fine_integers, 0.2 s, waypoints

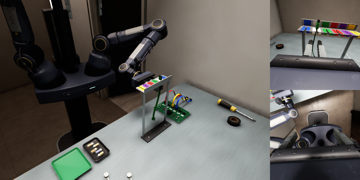R 305 47 497, 0 0 -100, 0 -100 0, 110. L 551 251 207, 98 19 0, 19 -98 1, 14. Camera 1068 -177 617, -73 43 -53, 52 86 -1
30519,4727,49743,31398,2,-30,11000,55071,25071,20686,-21271,-2096,-21224,1441

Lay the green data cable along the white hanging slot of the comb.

30522,4727,49745,31408,2,-14,11000,55070,25062,20700,-21264,-2082,-21220,3493
